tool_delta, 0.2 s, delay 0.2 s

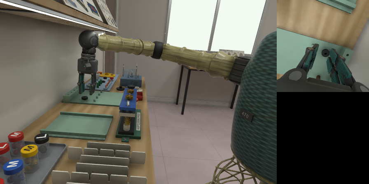R -231 250 774, -5 100 0, -100 -5 2, 37. Base. Camera 315, 2 30 95, 100 -7 0

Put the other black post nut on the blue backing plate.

R495520505505499500500 B500500500
